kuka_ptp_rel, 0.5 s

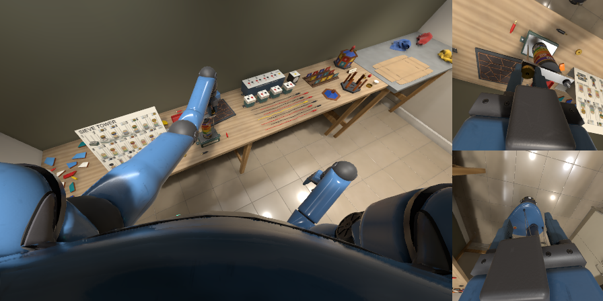R joints 40 -5 118 0 -113 0, 316 -416 168, 0 0 -100, -64 -76 0, 69. L joints -9 54 43 0 -97 -131, 708 113 260, 1 0 -100, -63 77 -1, 26. Torso joints 841. Base. Camera 96 3 909, 48 2 -88, 5 -100 0

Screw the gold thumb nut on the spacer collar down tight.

L: PTP_REL {A1 -0.02, A2 0.10, A3 -0.19, A4 -0.06, A5 0.07, A6 -0.07}
L: GRIP(39.3)
